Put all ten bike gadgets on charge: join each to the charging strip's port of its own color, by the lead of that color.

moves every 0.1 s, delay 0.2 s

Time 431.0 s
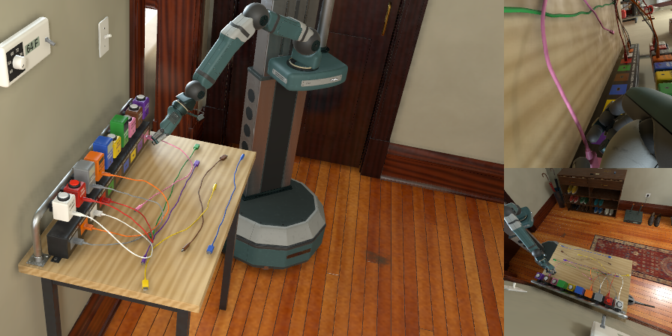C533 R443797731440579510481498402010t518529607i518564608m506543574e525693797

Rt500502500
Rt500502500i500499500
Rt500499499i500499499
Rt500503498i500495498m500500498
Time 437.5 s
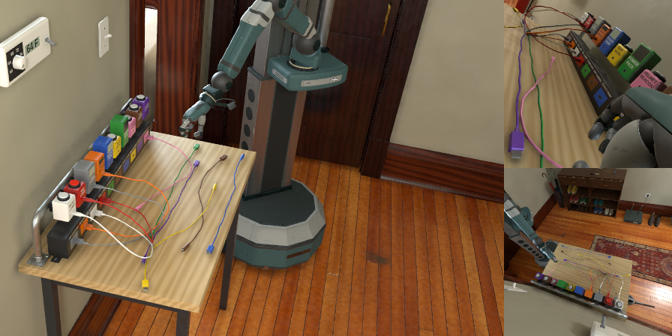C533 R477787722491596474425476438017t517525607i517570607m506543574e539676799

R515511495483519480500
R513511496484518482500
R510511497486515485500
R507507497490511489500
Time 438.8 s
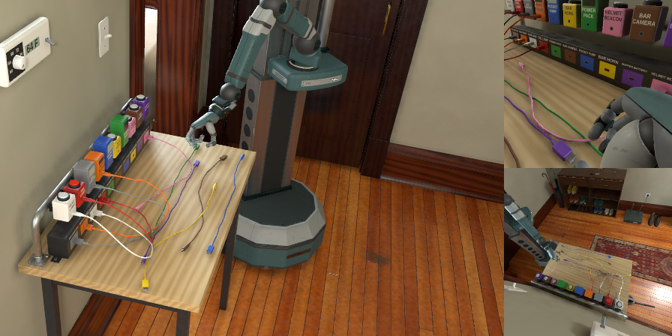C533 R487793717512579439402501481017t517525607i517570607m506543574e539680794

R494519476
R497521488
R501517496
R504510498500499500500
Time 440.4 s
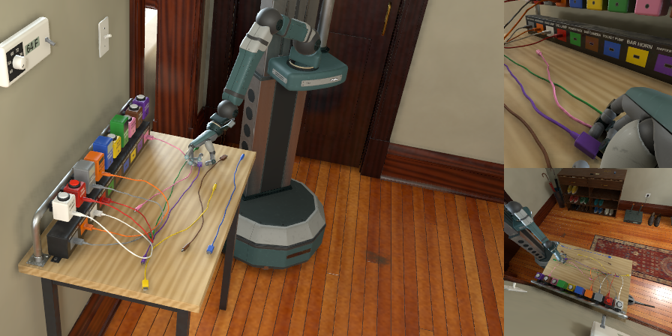C533 R488805705515579440403500476017t517525606i517570607m507544574e538693786

Rm499500500
Rt499499501
Rt500504501i500496501
Rt500504500
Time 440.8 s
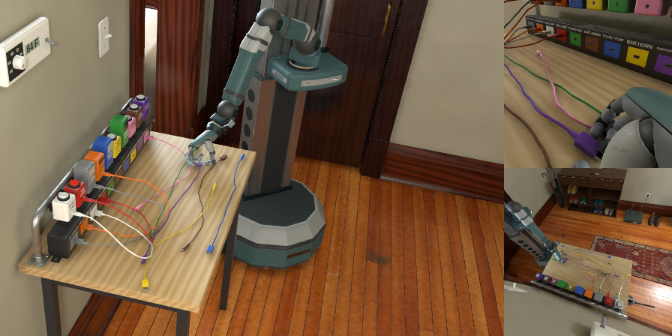C533 R488805705515579440403500476017t517524606i517570607m506544575e538693786

Rt500504500i500495500
Rt500503500i501495500
hold
Rt500502500
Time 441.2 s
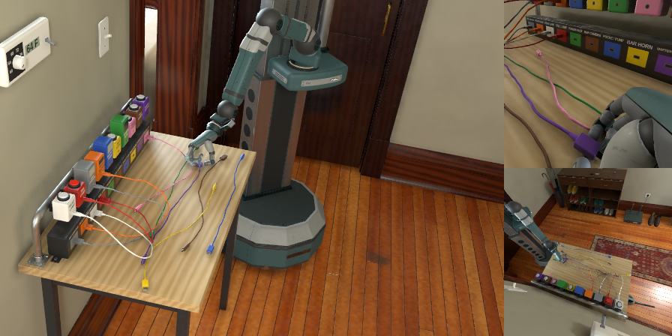C533 R488805705515579440403500476012t517528606i517566608m506544574e538693786

Rt500501499i500496498
Rt501510495i502488494m501500497
Rt501517491i503481489
Rt501515493i502485492m500500497
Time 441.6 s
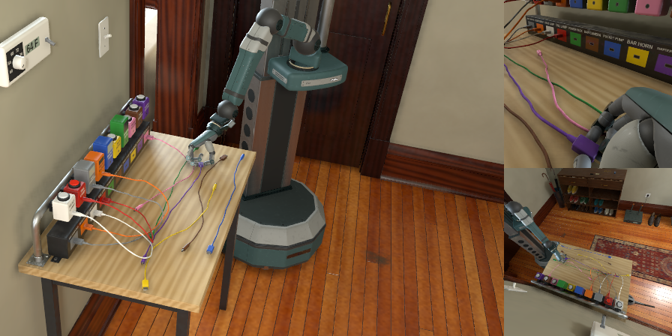C533 R488805705515579440403500476007t518531606i518562607m506544574e538693786

Rt501511496i501488495m500500497
R501500500502499500500t501507497i496492496m500500497
R501500500505497501500t501503499i493495498m500500497
R500500499509493503500t500501500i498496499m500500497
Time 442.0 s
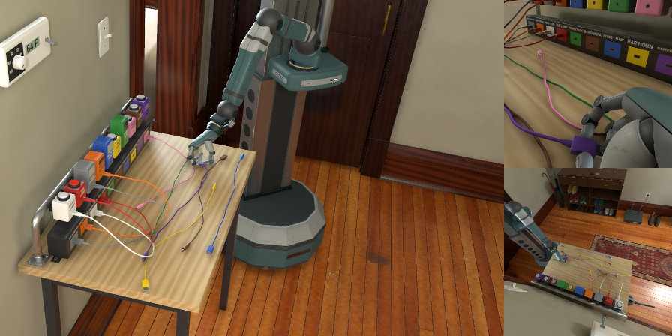C533 R489805705515579440403500476004t517534606i523560608m506544570e538693786

R500500499514489504500t500501500m500500497
R500500499518484506500
R500500499520480508500m500500501
R500500499520477510500t500501499i501497499m500500502
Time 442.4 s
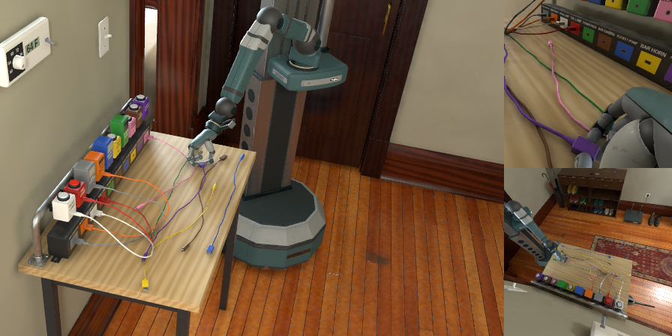C533 R489805705517588455407500465005t518532607i518560608m506544566e538692786

R500500498518476511500m500500503
R500500498516475512500m500500503
R500500498515475513500i500498499m500500503
R501500499513474514500
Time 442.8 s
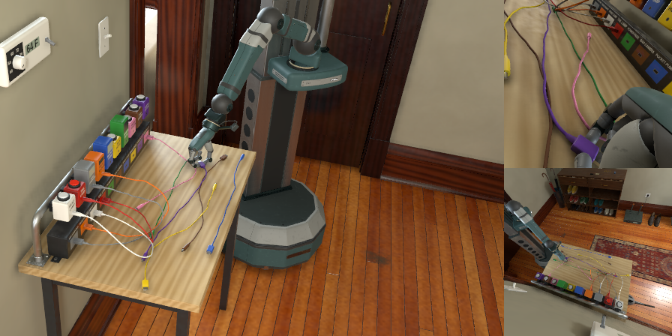C533 R488805706512598485423500437005t518532606i518560608m506544568e538692786

R501501499512474515500m500500502
R501501499510474516500t499500500
R501501499509474517500
R502501499507475518500m500500501
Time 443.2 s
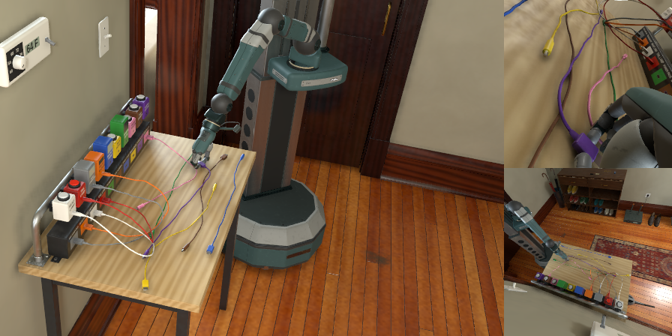C533 R487805707493600503451500413005t518532606i518561608m506544571e539693785

R502501499506476520500
R501501500505477521500
R501502500503478522500
R501502500502481522500
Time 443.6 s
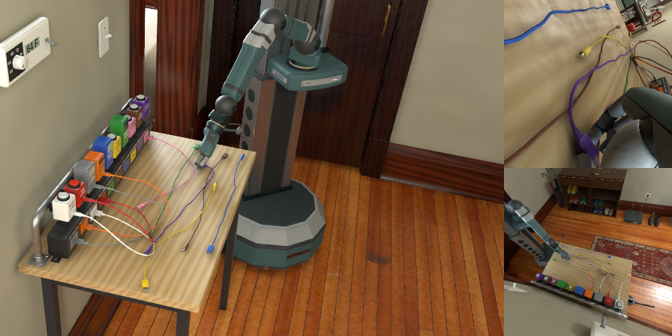C533 R487805706465593505484499401005t518532607i518561608m506543572e541692784

R501502501500485519500
R500502501500490514500
R500502501500494510500
R500502500500497505500
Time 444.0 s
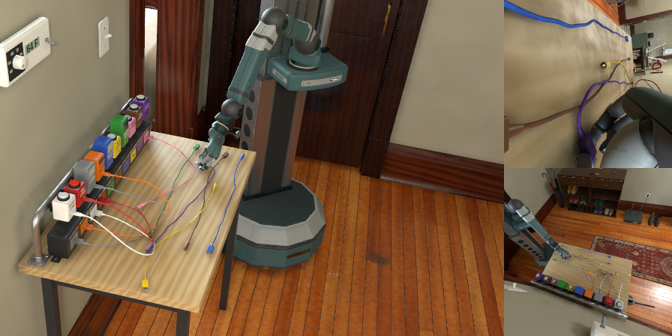C533 R486804706440580494510499400005t517532606i518561608m506543572e542691784

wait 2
Rt501502499i501496499
R499502501t501506497i501492497m500500499
Rt501510496i502489495m500500497
Rt501511495i502489494m500500497
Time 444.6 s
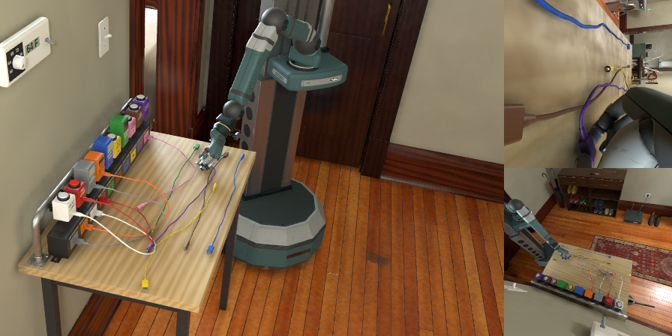C533 R486804706435576491514500401005t517532606i518561608m506543572e542692783

R500499501i502489495m500500497
R500494503m500500497
R503486511t501509496i502490495m500500497
R507479525499502501500t501506498i501493497m500500497
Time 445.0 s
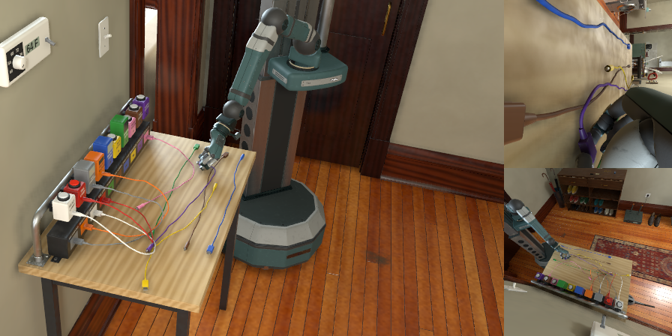C533 R486804706435576491514500401004t518533606i518559607m506543569e542691784

R510476537t501504498i501495497m500500497
R512474543499503500500t500505498i501494497
R512474545500503500500t500506497i501493496m500501498
R511473546500503500500t500507497i501492496
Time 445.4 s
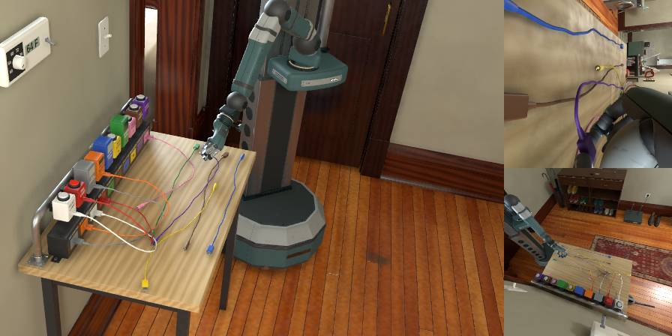C533 R488797715435575491512499401004t518533606i518560608m506544565e544682789

R511473546500504500500t501508496i502491495m500501499
R511473546500504500500t501509496i502490495
R511474546500504500500t501510495i502489494
R509472545500504501500
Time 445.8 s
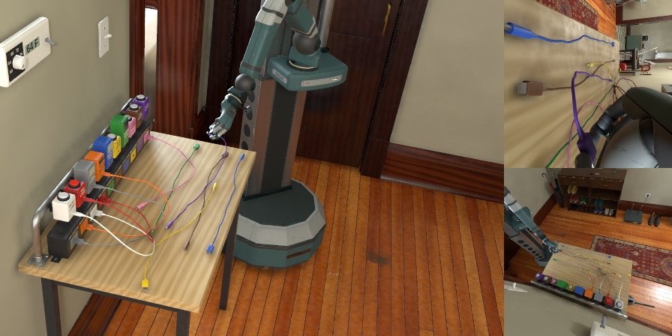C533 R493786733434575494508499400004t518533606i518560608m506545563e549668801

R499473532500504501500
R482478507500504500500
R467487483500503500500t501509496i502490495
R462495468t500505498i501493497
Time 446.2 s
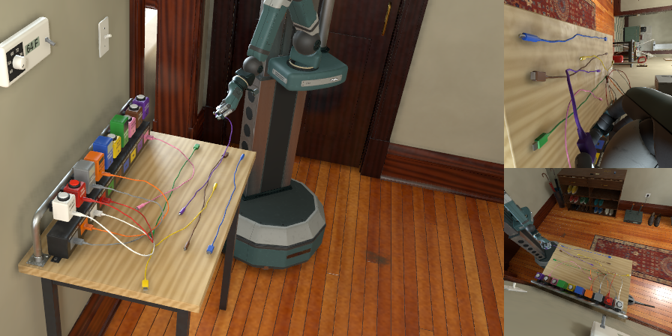C533 R496774750433574497503498400004t518533606i518559608m506545563e556657814

R463501463500500501500i501494497
R463506462i501493497
R463513464t501507497i502492496
R463519466499501501500t501508496i502491495
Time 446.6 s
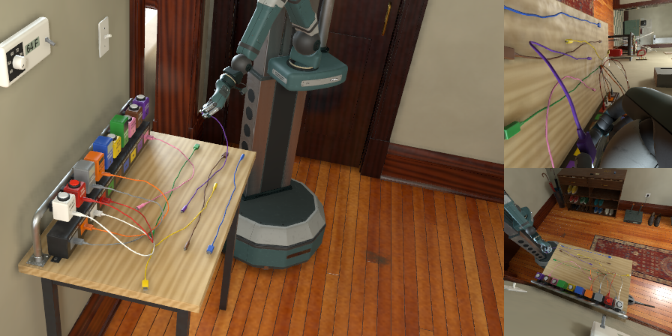C533 R483771739433574499500498400005t518533606i518560608m506545563e551661810

R465525469t501509496i502490495
R466530472499501501500t501511495i501489494
R466532475499501501500
R466532477499501501500i502489494
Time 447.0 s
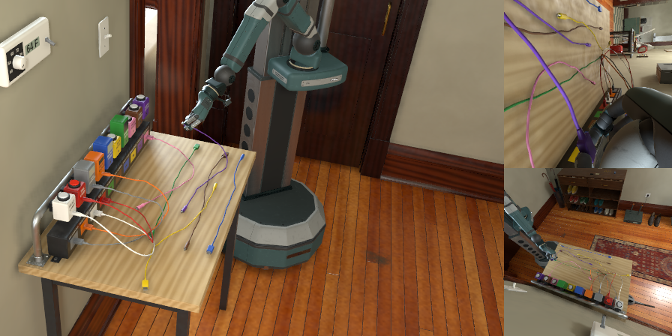C533 R468779725432574499500498400004t518533606i519559608m506545563e541674800

R466529480499502501500
R467524486499502501500
R468519493499503501500
R469513499500503501500
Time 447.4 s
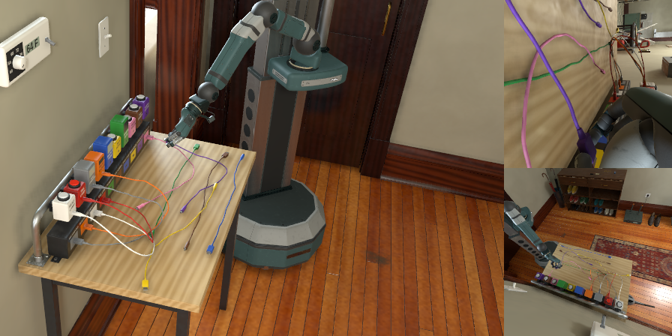C533 R454791715432573500497498400004t518533606i518559608m506545563e532691792

R473509502500503501500
R479506503500503500500t501509496i502490495
R486504504t501508496i502491495
R493501502t501505498i501494497
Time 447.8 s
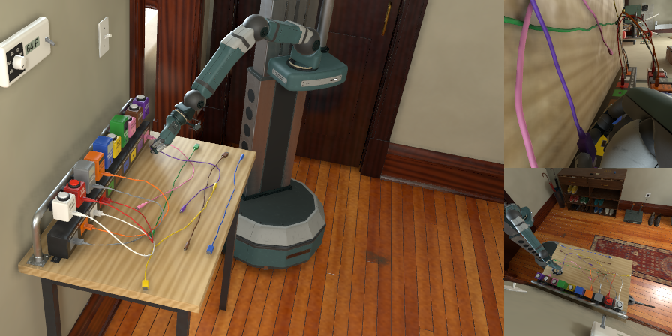C533 R441797714431573503494498400004t518533606i518559608m506545563e526703790

Rt501504498
R500499500499500501500i501495498
hold
hold
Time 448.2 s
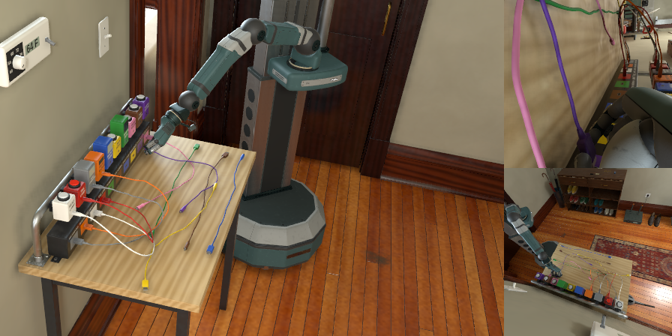C533 R437798714432573504492498400005t518533607i518559608m506545563e524706791

hold
R497499500500501498500
R494499500500502497500
R492499501500502498500
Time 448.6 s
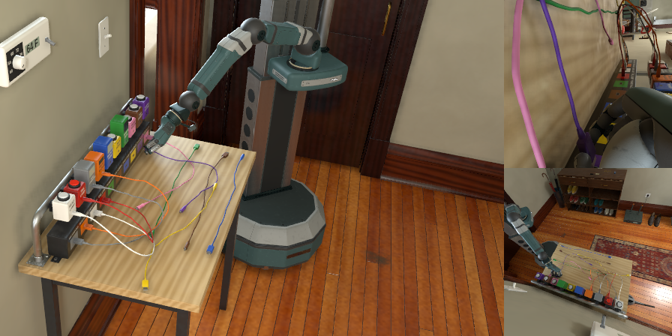C533 R437798714431572503492497400005t518532607i519560608m506545563e524706791

R493499501
R494499501
R495499501
R497498502
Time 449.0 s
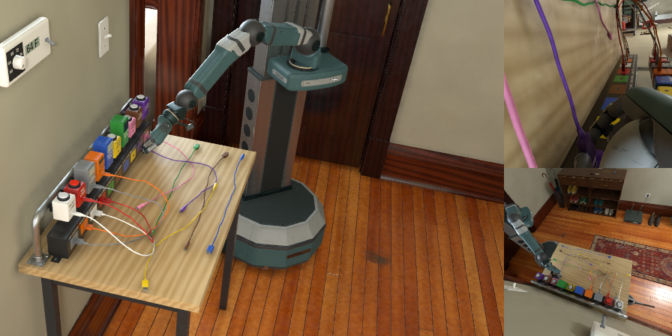C533 R435798715433574505489497401005t518532607i519560608m506545563e523708791

R498496502500500500500
Rt499506498i501493497
Rt499507497i501492496
R498498500t499508496i501491495
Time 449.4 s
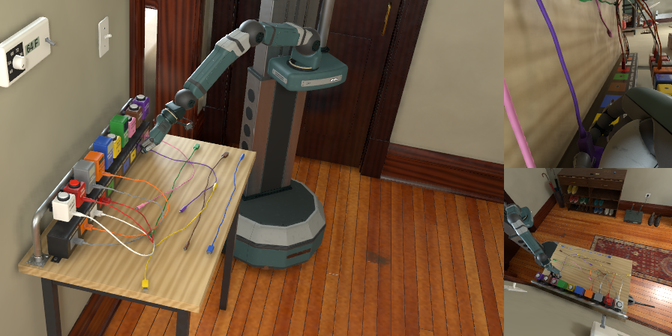C533 R434797715433574506489498401005t519532607i519560608m506545563e523708791

Rt499509496
Rt499510495i502490495
Rt500513493i503487493
Rt500521488i504481488m500500501
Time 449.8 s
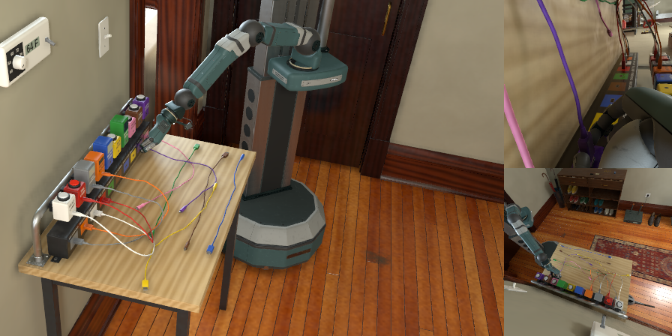C533 R433797715433574506489498401005t519532607i518559607m506545563e523708791

Rt501524485i503478484
R497498500t502525485
R495497501i504477483m500500499
R494497502
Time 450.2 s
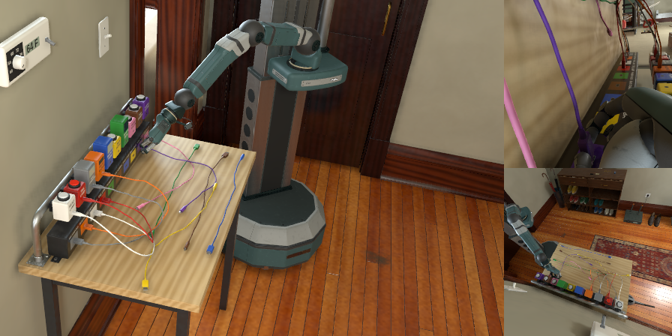C533 R433798715433574506489498401004t519533606i520559608m506545563e523708791

R494497502500501500500t500523486
hold
hold
hold
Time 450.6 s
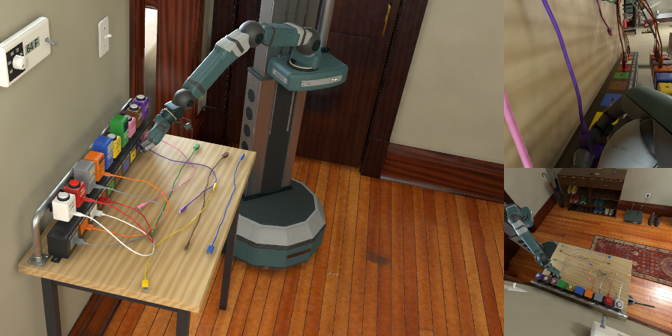C533 R433797715433574506489498401003t521534605i518559608m506545563e523709791

R497497501
R498497501
R499497501499500501500
R499497501
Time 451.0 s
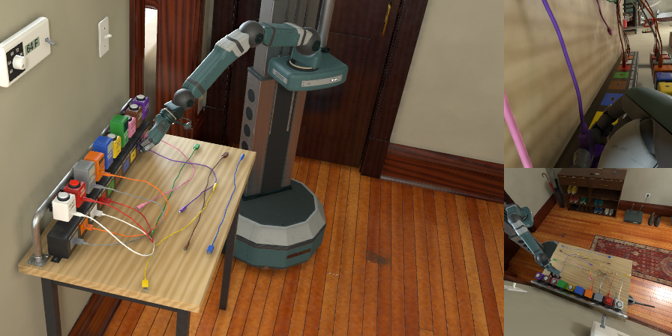C533 R433797715433574506489498401003t521534605i518559608m506545563e523709791

R499497501500500500500
hold
hold
R499498501t499517491i504481488
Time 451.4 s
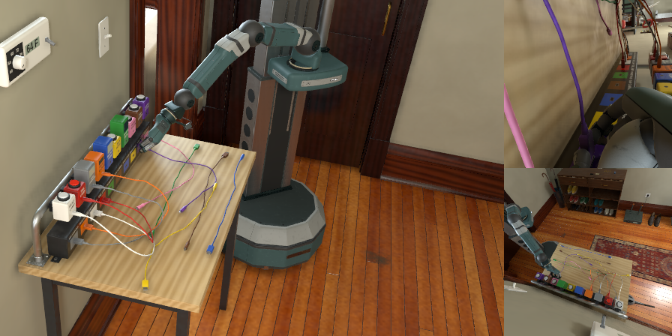C533 R433797715433574506489498401003t521534606i518559608m506545563e523708791

Rt499506498i501493497
Rt500499500i500501500
R499498501t500498500i500502500
hold
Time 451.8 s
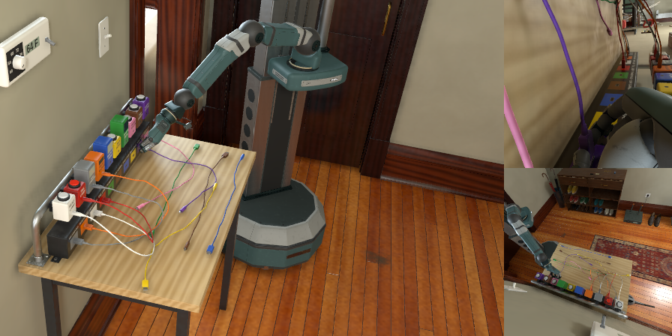C533 R433797715433574506489498401003t521534606i518560608m506545563e523708791

hold
Ri500499500
hold
Rt499500499
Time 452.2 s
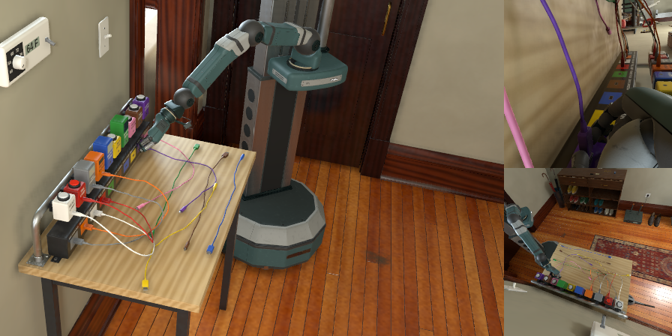C533 R432797715433574506489497401006t521532606i518562608m506545563e523708791

hold
Ri500499499
R500499501
hold
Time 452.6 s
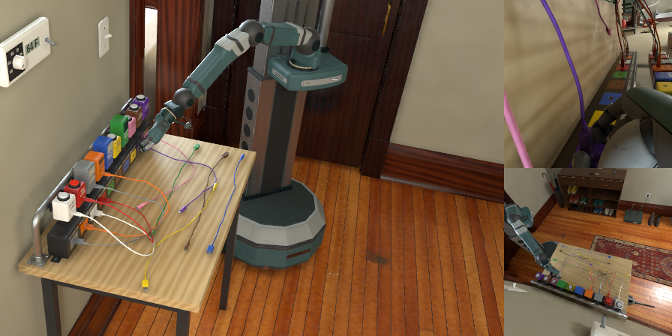C533 R433797715433574506489498401006t521532606i518562609m506545563e523708791

hold
R500500501t500501500
hold
hold
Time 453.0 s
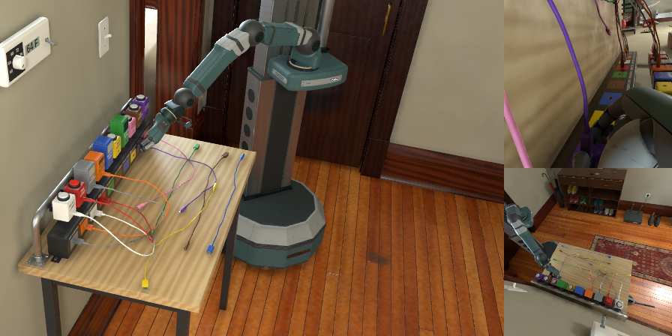C533 R433797715433574506489498401006t521532605i518561608m506545563e523708791

R500500500
R501500500t497502500i500498499m500499511
R504500499i501497499m500499509
R508500498500499500500m500500504
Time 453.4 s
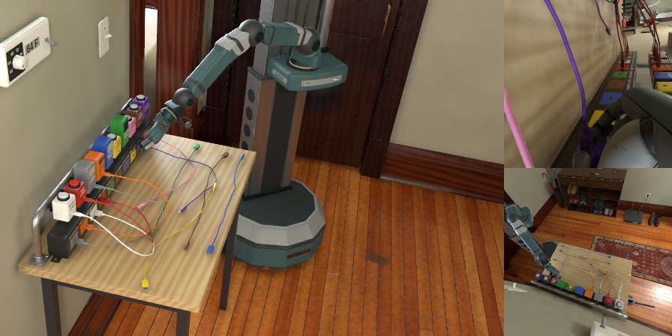C533 R433797716433574506489498401006t521532606i518561608m506545563e523708791

R510501496500499499500t500503499m500500498
R510504494500500497500i500498499m500500497
R509508491500501494500
R508511490501502493500
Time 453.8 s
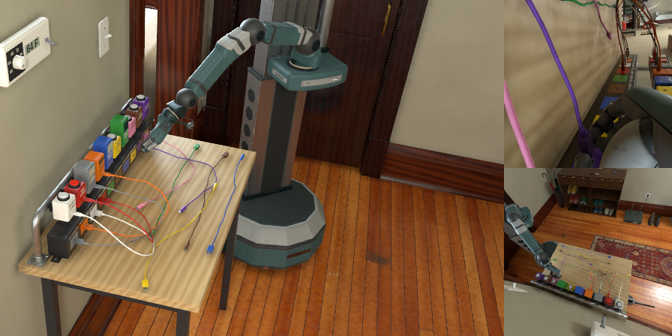C533 R435797715433574505490498401005t518532606i519561608m507544570e524706791

R506512491501502493500
R504511493500501495500
R502509496500501498500
R501506498
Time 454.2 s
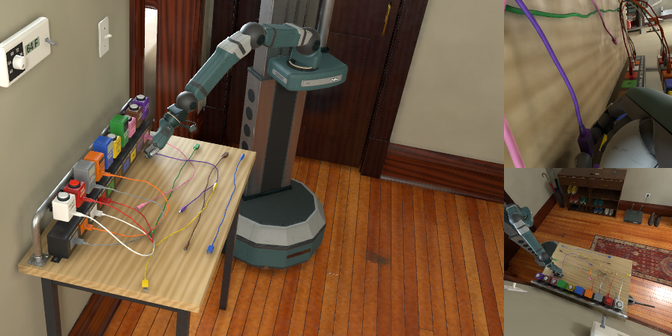C533 R439801712440580507488500401005t518532606i518561608m507544568e524710789

R500502500500500500500
hold
hold
Rt500501500i500499500
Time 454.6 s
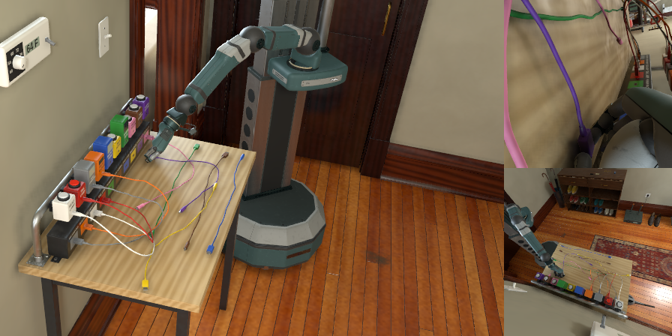C533 R439804710442581508487500401005t518532606i518561608m507544568e524713788

Rt500501500i500499500
Rt500498500i500502500
Rt500496500i500504500
Rt499494501i499506499m500500501
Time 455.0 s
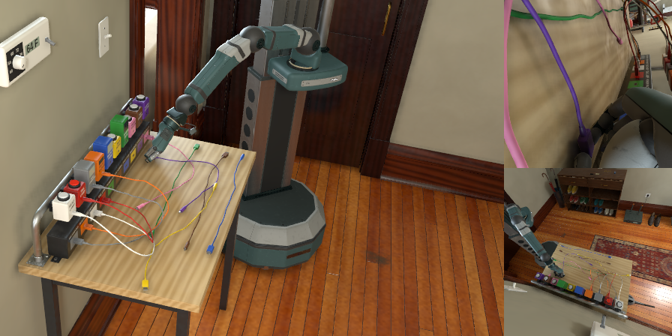C533 R439804711442581508487500401005t518532606i518561608m507544568e524713788

Rt499496500m500500504
Rm500500505
Ri500501500
Rm500500502
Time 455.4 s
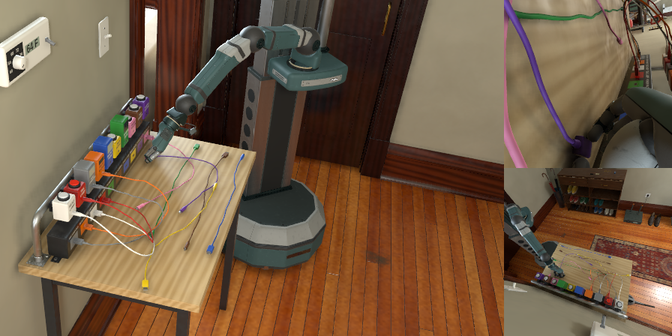C533 R439804711442581508487500401013t518527607i517567607m507543569e524713788

Rm500500502
R501500500500500499500
R503499500499502498500
R506499499499503495500
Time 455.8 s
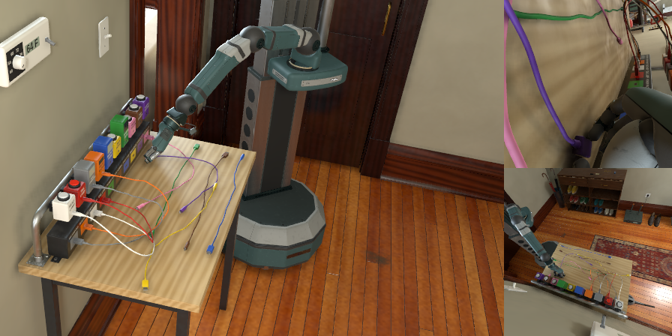C533 R439804711442581508487500401014t517526606i517568607m507543574e524713788

R508499499499504493500
R509500499499505493500
R507501499499504494500
R505501499499503496500
